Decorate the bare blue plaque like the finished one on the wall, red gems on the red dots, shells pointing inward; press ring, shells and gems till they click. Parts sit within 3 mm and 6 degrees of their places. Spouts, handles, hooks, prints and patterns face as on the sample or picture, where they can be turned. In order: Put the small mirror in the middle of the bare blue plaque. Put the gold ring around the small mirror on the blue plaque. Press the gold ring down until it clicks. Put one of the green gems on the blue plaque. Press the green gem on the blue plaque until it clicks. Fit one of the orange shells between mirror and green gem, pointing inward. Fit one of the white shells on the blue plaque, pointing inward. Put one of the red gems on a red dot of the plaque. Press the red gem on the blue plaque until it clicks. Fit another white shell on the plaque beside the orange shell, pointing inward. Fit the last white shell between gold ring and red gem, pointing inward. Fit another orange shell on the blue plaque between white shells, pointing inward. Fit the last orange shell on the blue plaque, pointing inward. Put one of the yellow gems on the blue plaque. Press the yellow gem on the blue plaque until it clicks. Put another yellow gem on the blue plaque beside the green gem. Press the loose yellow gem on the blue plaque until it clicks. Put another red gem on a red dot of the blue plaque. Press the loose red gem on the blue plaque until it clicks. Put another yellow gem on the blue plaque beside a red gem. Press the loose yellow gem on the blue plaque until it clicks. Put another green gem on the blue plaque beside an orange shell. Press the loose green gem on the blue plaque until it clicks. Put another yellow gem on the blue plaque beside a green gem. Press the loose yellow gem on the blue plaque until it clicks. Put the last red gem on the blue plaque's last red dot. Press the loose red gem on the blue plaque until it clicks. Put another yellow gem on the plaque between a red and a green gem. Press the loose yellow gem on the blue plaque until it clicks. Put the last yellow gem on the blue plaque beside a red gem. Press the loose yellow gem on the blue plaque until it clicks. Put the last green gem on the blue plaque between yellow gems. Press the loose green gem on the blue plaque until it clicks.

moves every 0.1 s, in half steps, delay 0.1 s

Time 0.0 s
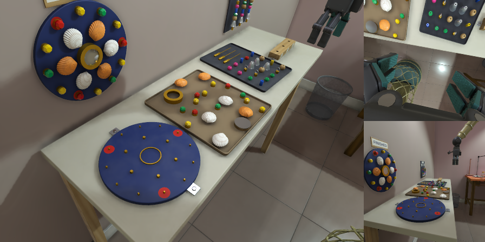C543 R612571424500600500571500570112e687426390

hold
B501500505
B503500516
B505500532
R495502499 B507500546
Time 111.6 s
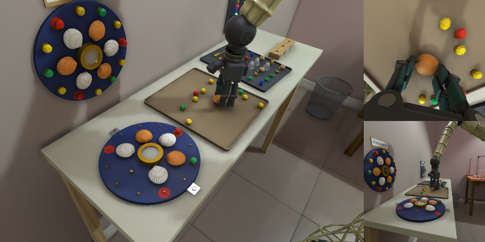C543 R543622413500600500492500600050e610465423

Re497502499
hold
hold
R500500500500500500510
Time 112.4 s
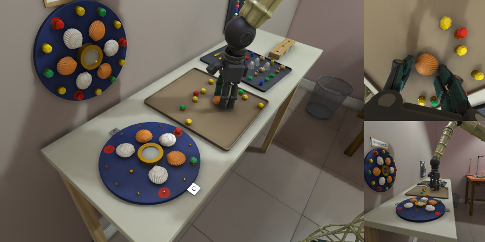C543 R543623414500600500492500600058e609466423

R500458500
R496452500500510500500
R492472502500528500500
R485494506500546500500
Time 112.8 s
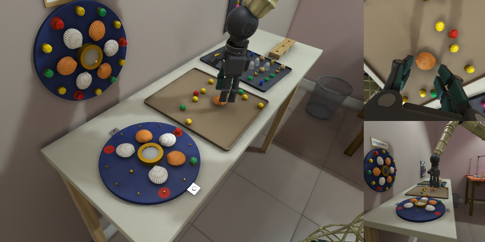C543 R543616414499600500498500600058e613462422

R482502508499560498500
R483502507499568498500
R485502506500570500500
R487504505501570502500e474496460
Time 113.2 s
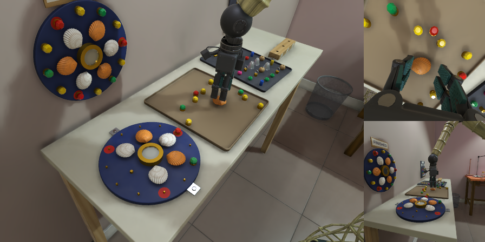C543 R540616415500600500543500590058e608460415

R489506504500570500500e474498460
R493506504500564500500e475498461
R497504502500552500500e481498467
R500502500500534500500
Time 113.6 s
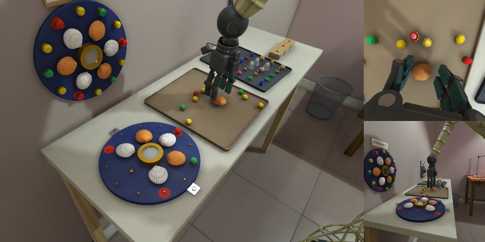C543 R537617416500600500581500558058e602459406

R500500500502516499500
hold
hold
hold
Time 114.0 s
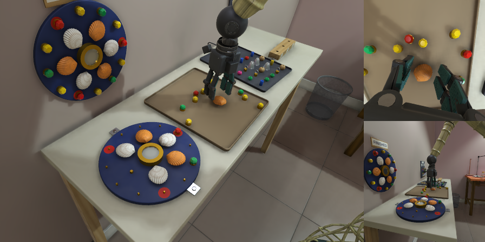C543 R537618416500600500587500548058e600459402

R502518499500500500495
R502534499
R502530499
R502512499500498500460
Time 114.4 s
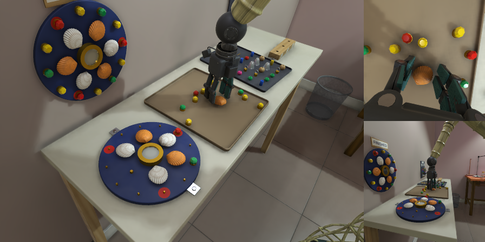C543 R538622416500600500587500548053e598462403

R502500499500498500460
R502498499500500500490
R500500500500500500490
R500496500500500500490
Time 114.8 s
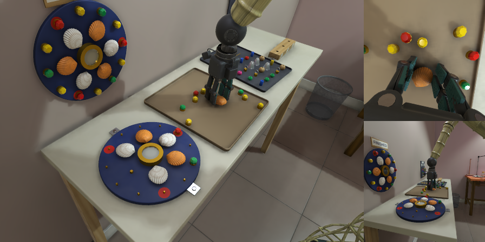C543 R538623416500600500587500549045e597463403

R500474500500500500490e517484506
R496450493500498500500
R478444471500484500500
R459456445500466500500
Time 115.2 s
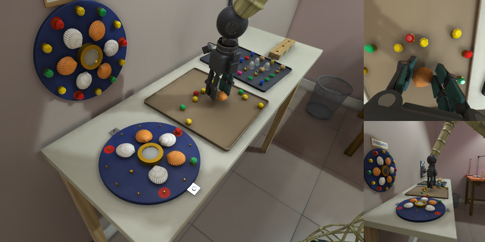C543 R537616415500600500586500551045e601459403

R443470427500450500500
R441482419500440500500
R438488418498436501500
R438490418498436501500
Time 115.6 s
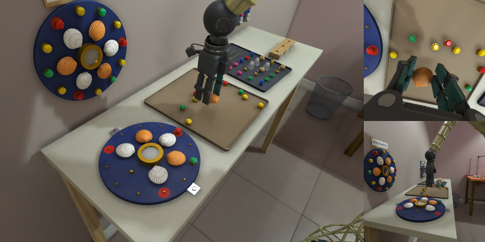C543 R525610399500600500560499580045e599458399

R438492418498436501500e474528499
R439496415500436500500e471532498
R437498416498436501500
R438500418498436501500
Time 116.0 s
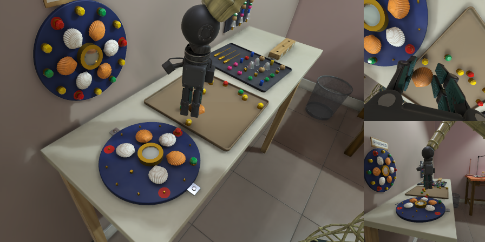C543 R511608381501600500514499599045e593464397

R440500417498436501500
R439500415499436503500
R439502415499436503500
R438504418500436500500
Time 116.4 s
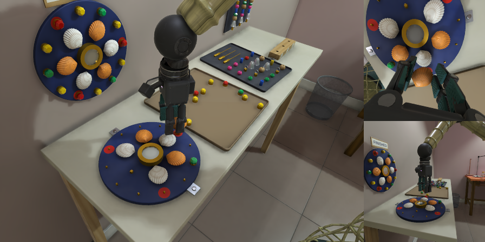C543 R497608364500600500466500594045e585473394

R438508418500436500500e457558479
R440510417499434503500e458560476
R440512417499434503500e458562469
R442516421499438503500e458566464
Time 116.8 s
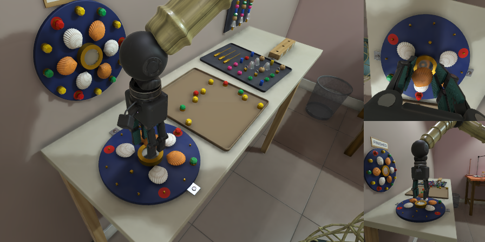C543 R483610346501600500425500566045e575485389

R451522436499448503500
R465528453498458501500
R483526475498476501500
R496524493
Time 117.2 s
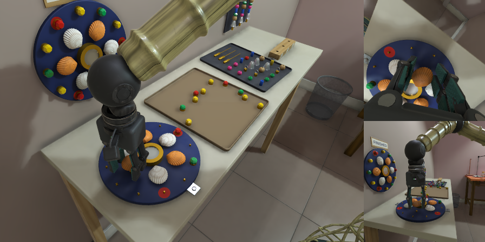C543 R474615333501600500406501535045e567499382

R500518500
R501512502
hold
R500500500
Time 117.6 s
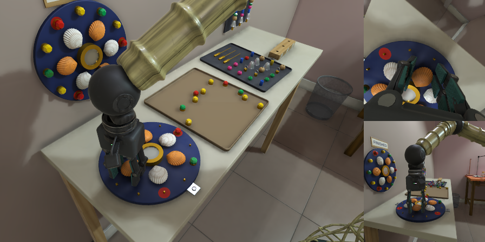C543 R474618333500600499406500534045e566502381

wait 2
R500502500
R500506500
R500510500
R500514500
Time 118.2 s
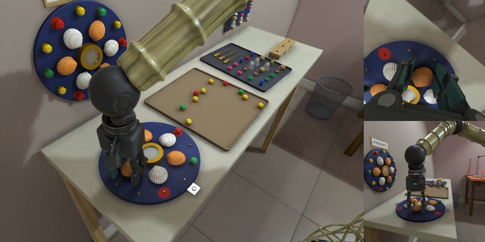C543 R474619333500600499406500534045e566502381

hold
hold
hold
R500522500
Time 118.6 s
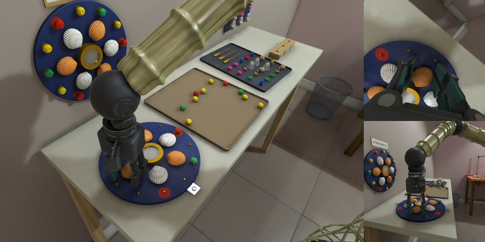C543 R473621333500600500406500534045e565503380

R500540500
R500546500
R500544500
R500520500
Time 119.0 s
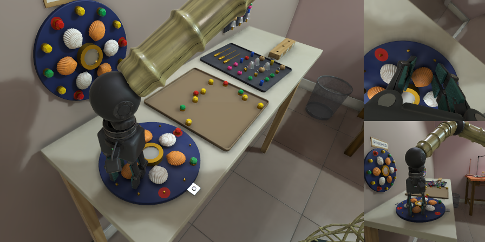C543 R474621333500600501406500534045e565504379

R500498500e506498518
R500492500e505498516
Re503498510
R500492500
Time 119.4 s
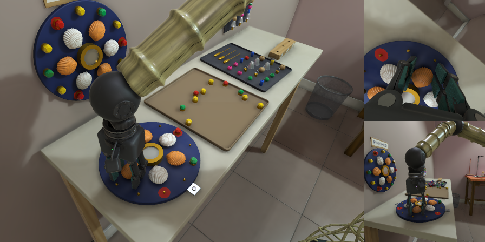C543 R474621333500600500406500534045e565503380

hold
R500492500500500500510
R500492500500500500506
hold
hold
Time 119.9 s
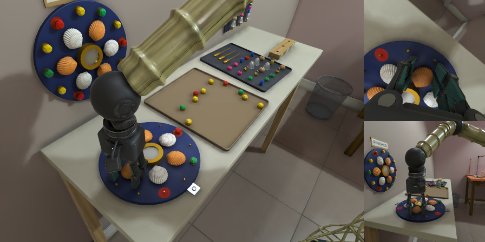C543 R474621333500600500406500534045e565503381

hold
hold
R502500499
R500486500
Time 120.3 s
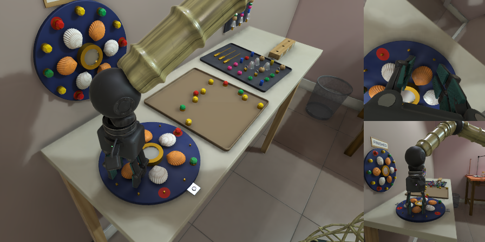C543 R473620333500600500406500534051e566503381

R503468505
R520460534
R537464567500502500481e534456559
R547474588500506500500e541458573
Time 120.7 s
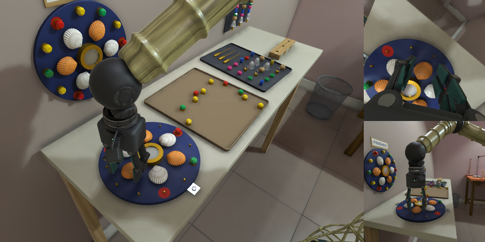C543 R475614336500600500406500534051e568498383

R553484594500506500500e544460574
R552490592499506498500e544466571
R552494592501506497500e545472569
R553494594501506497500e547476568
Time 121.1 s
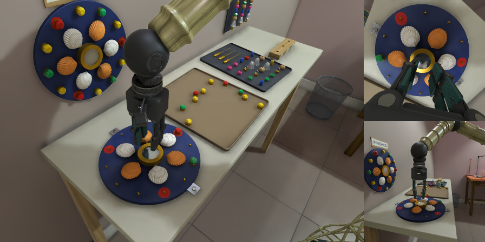C543 R486610356499600500408499538032e578489399

R554496596500508500500e550474566
R553496594500508500500e551478563
R553498594501506497500e550484561
R550498593502506499500e552486560
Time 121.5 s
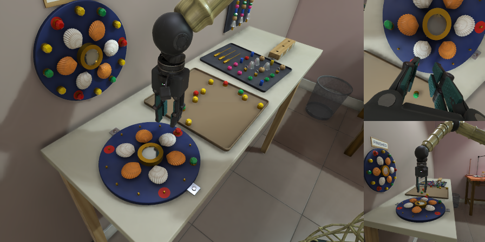C543 R498610376499600500410499543032e589483414

R551500595502506499500
R553500594500506500500
R553502594499506498500
R552504592501506497500e556498555
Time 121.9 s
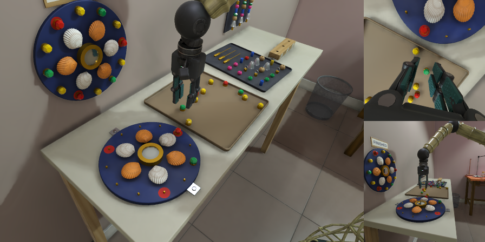C543 R510610397499600500412499547032e601480427

R552506592502508499500e557500554
R553506594502508499500e558502552
R552506592500506500500
R552510592500506500500
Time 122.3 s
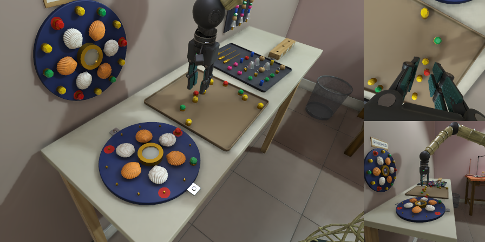C543 R521611418500600500414500552032e614480439

R549514592502506499500
R541516578502506499500e542512536
R532516558502506499500e532514530
R521518536502506499500e517510518
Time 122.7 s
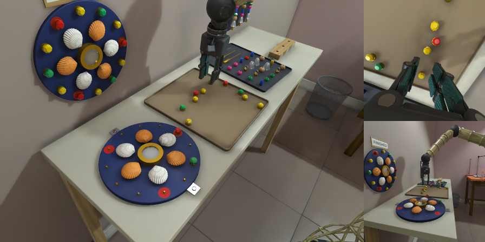C543 R532614437500600500417500556032e626482449

R511516519e504508507
R503508505500502500500e498504501
R500500500
hold
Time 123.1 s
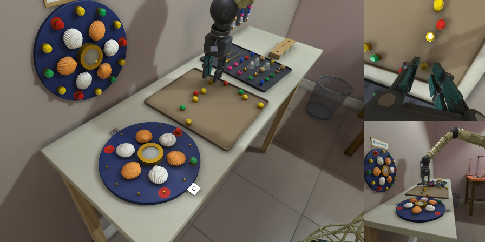C543 R535617442500600500419500558032e628484451

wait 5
R499500498
hold
hold
R499498498
R499508498500500500491
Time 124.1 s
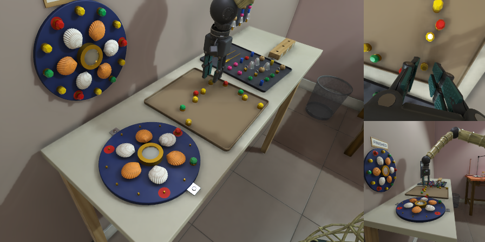C543 R535617442500600500419500558032e628484451

R501524497
R502530499
R500518500
R500506500
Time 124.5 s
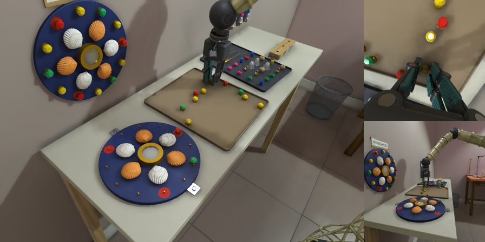C543 R535622442500600500419500558023e626486451

hold
R501498497500500500477
hold
hold
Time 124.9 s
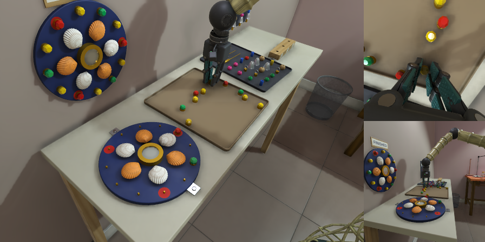C543 R535622442500600500419500558016e625486451

R500500500
R500496500
R500474500
R497450495
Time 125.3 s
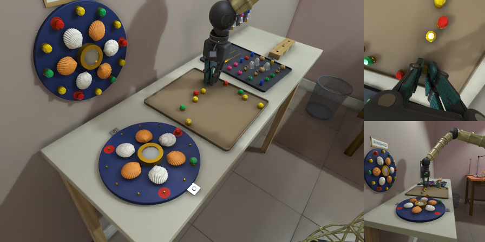C543 R535621442500600500419500558015e625486451

R478446474e498478485
R453456451e472484472
R436470435e449490460
R431480427e440496457
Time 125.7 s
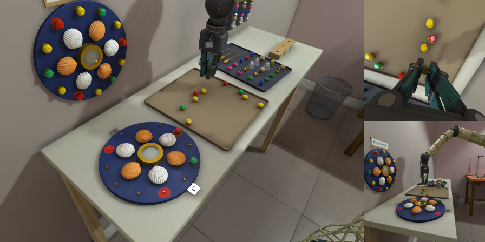C543 R528611435500600500419500558015e625482448

R431486427e436502454
R431490427e438506453
R429494426e439510452
R429496426e438512450
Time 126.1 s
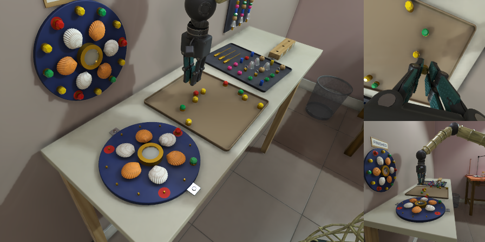C543 R513608420500600500419500558015e611482438

R431496427e440514449
R431496427e441516447
R430500425e441520447
R430502425e443524446
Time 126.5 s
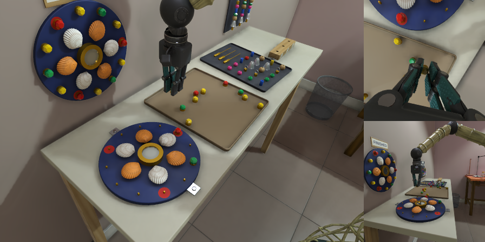C543 R497607404500600500419500558015e597485426

R430504425e443528443
R430504428e444530440
R430504428e447534441
R431508427
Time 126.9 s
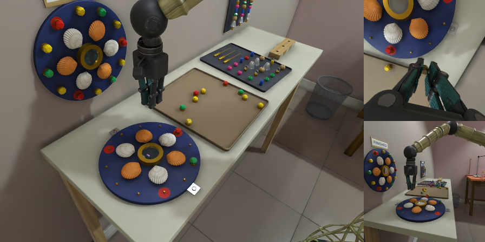C543 R481608388501600500419501558015e584491413

R431512427
R433516430
R445522442
R461526458
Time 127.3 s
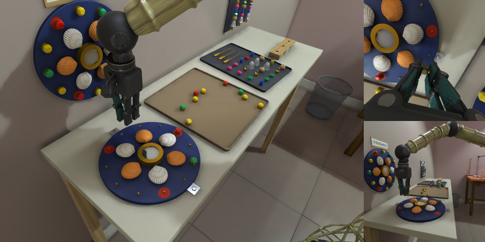C543 R467611372501600500419501558015e573500399

R482526481
R495524496
R500518500
R502512499
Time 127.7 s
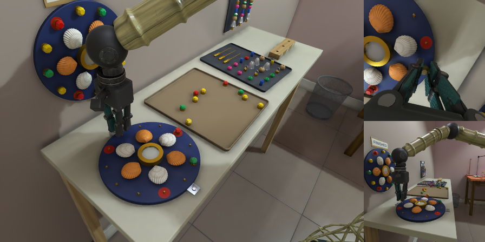C543 R463617368500600500419500558015e568507393

hold
R500502500
R500500500
hold
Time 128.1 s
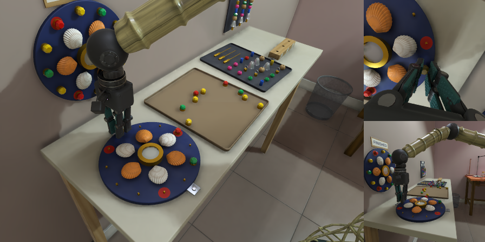C543 R463618368500600500419500558015e568508393

hold
hold
R503500501
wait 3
R500502500
R500504500
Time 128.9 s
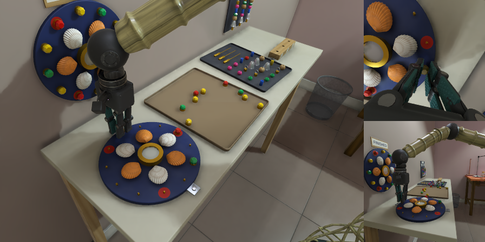C543 R463618368500600500419500558015e568508393

R500510500e500512507
R500514500e498512504
Re497506499
hold
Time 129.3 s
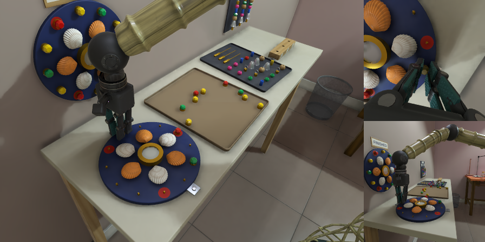C543 R463620368500600500419500558015e568510394

hold
R500502500
R500506500
R500526500
R500546500
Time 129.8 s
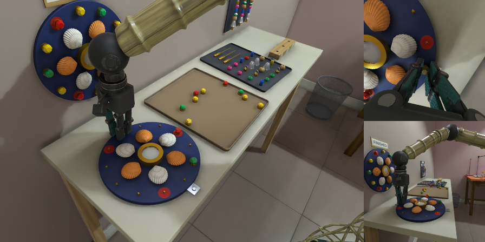C543 R463620368500600500419500558015e568509393

R500550500
R500552500
hold
hold
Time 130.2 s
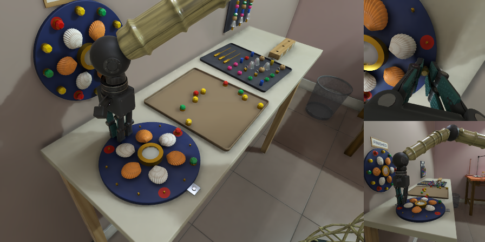C543 R463622368499600500419500559016e567511393

R500540500
hold
R500536500
R500516500
R500498500
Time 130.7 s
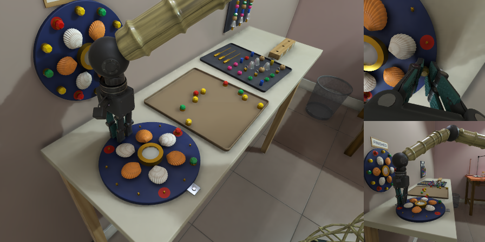C543 R463622368500600500419500559015e567511392

R500492500
hold
hold
hold
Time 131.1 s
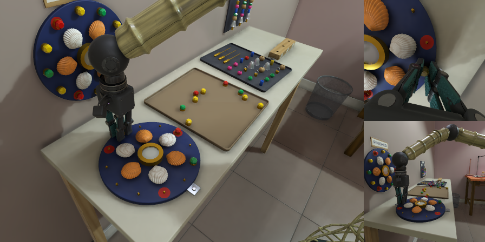C543 R463621368500600500419500558015e567510393

hold
hold
R500500500
R500504500500500500510
